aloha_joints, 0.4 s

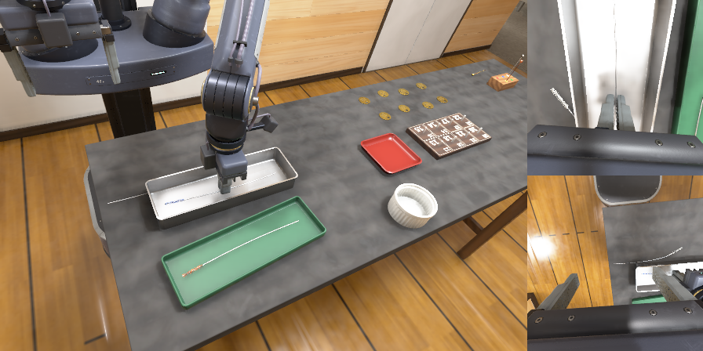R joints -19 23 2 100 -21 66 31, 429 -120 234, 0 0 -100, 0 100 0, 110. L joints -6 60 8 80 -36 50 -58, 550 90 19, 1 0 -100, 100 -8 0, 4. Torso joints 525. Camera 952 -94 551, -55 38 -74, 45 88 12
[-0.103, 1.053, 0.140, 1.389, -0.634, 0.869, -1.018, 0.04, -0.330, 0.393, 0.040, 1.750, -0.374, 1.157, 0.548, 1.00, 0.525]

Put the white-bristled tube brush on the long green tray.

[-0.104, 1.035, 0.146, 1.392, -0.627, 0.887, -1.023, 0.10, -0.315, 0.416, 0.054, 1.746, -0.384, 1.141, 0.469, 0.89, 0.525]
